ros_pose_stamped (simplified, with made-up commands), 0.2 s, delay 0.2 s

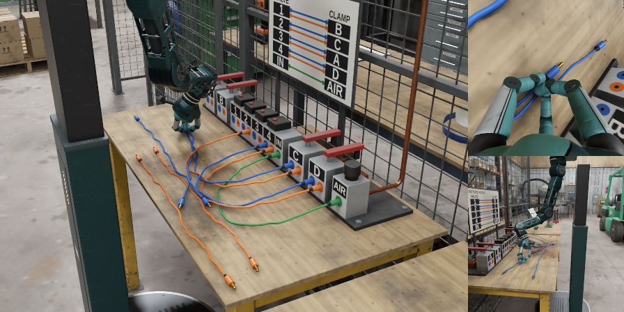R 290 345 837, 9 54 -84, 92 27 27, 4, tips 0 -10 152, -10 -6 133, -9 5 150. Base. Camera -299 -1374 1605, 37 82 -44, 91 -42 -2
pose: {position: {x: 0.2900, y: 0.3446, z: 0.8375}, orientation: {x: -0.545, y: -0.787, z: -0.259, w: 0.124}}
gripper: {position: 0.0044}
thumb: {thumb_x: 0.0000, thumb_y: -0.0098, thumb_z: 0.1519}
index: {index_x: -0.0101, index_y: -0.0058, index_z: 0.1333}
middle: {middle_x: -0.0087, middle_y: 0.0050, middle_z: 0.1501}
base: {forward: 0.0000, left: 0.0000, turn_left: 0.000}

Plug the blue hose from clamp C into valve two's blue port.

pose: {position: {x: 0.2920, y: 0.3433, z: 0.8423}, orientation: {x: -0.556, y: -0.781, z: -0.257, w: 0.119}}
gripper: {position: 0.0000}
thumb: {thumb_x: 0.0000, thumb_y: -0.0048, thumb_z: 0.1498}
index: {index_x: -0.0091, index_y: -0.0050, index_z: 0.1342}
middle: {middle_x: 0.0043, middle_y: -0.0010, middle_z: 0.1411}
base: {forward: 0.0002, left: 0.0000, turn_left: 0.000}
